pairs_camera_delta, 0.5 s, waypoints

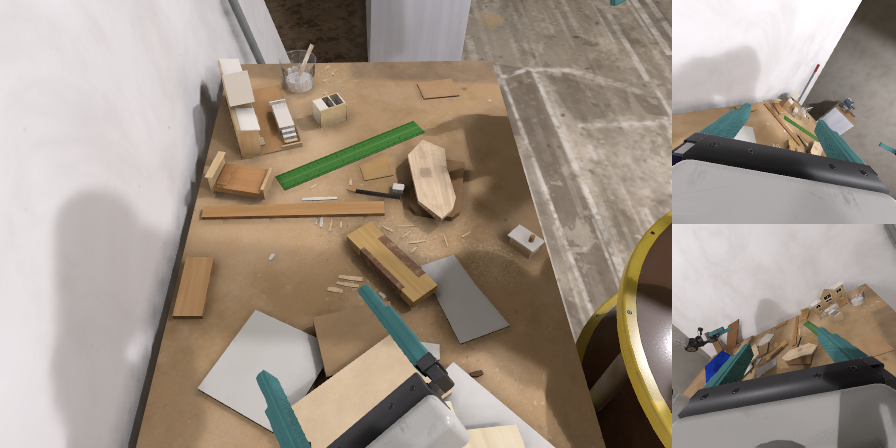R 401 -364 847, -90 43 -3, -24 -44 86, 110. L -13 109 493, -43 -52 74, 76 -65 -1, 110. Camera 714, -3 -64 -77

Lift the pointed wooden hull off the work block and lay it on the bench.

R: position x=+0 y=+0 z=+0 rotation rx=+0.0 ry=-0.1 rz=+0.0 | L: position x=+68 y=-79 z=+157 rotation rx=-20.0 ry=+7.6 rz=+12.8 grip=-17
